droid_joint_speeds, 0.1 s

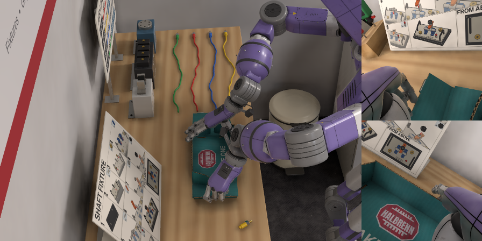R joints 112 15 -109 96 47 -58 90, 528 72 41, -1 11 -99, 98 20 1, 96, tips 16 -37 105, 27 143 97, 4 144 111, -18 145 98. L joints -42 129 38 113 59 -66 129, 493 298 44, 2 -14 -99, -56 -82 11, 32, tips 15 -14 108, 16 -79 107, 6 -44 74, -10 -40 66. Torso joints 456. Base. Camera 335 1499 1498, 15 -71 -68, -99 -16 -6

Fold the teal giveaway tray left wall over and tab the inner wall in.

[0.00, 0.00, 0.00, 0.01, 0.00, -0.01, 0.01, 0.00, 0.000, 0.000, 0.000, 0.000, 0.000, 0.000, 0.000, 0.000, 0.000, 0.000, 0.000, 0.000, -0.08, 0.31, 0.05, -0.10, 0.07, -0.26, 0.20, 0.71, 0.000, 0.000, 0.000, 0.000, 0.000, 0.000, 0.000, 0.000, 0.000, 0.000, 0.000, 0.000, 0.000, 0.000, 0.000, 0.00]
